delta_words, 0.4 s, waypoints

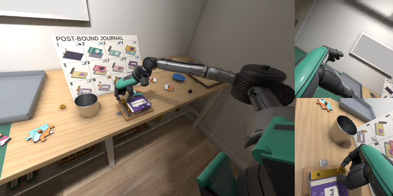R -59 383 416, 1 100 -2, -100 1 4, 9, tips 15 30 124, 16 64 126, 7 45 69, -10 42 62, -21 40 56. L -469 153 -114, 17 14 98, 89 41 -21, 96, tips 15 12 123, 21 -106 124, 4 -106 125, -13 -107 122, -28 -104 102. Base. Head -37 29. Camera 439, 10 64 76, 99 -15 0

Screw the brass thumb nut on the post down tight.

R right 0 tipaway 0 open 3t490499500i509501500m500500499r500500500l500500500 L right 0 B500500500
